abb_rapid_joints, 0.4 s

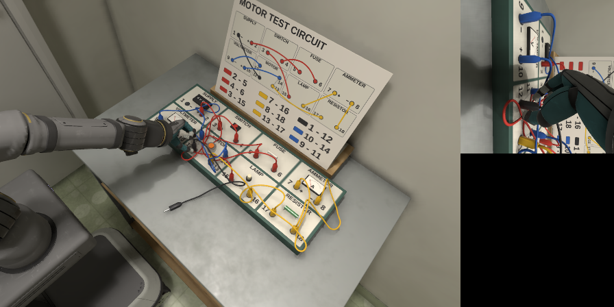R joints 65 13 50 123 59 0 -120, 514 -126 60, 29 -49 -82, 86 50 1, 13, tips 13 22 105, 13 58 105, 5 37 62. Torso joints 427. Base. Camera 219 -493 744, 42 33 -84, 67 -74 4
MoveAbsJ [64.7,12.7,50.5,123.2,58.9,-0.3,-120.3], vmax, fine, tool0;
g_MoveTo 13.3;
Set_thumb [13.1,21.5,104.6];
Set_index [12.7,58.1,105.2];
Set_middle [5.5,36.8,61.9];
Set_torso [426.6];
Set_base [0.0,0.0,0.0];

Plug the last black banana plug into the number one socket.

MoveAbsJ [57.0,-1.8,34.3,117.5,41.8,30.1,-95.0], vmax, fine, tool0;
g_MoveTo 12.9;
Set_thumb [12.9,21.5,104.6];
Set_index [12.6,57.5,105.1];
Set_middle [5.4,36.8,62.0];
Set_base [-0.1,0.2,0.0];
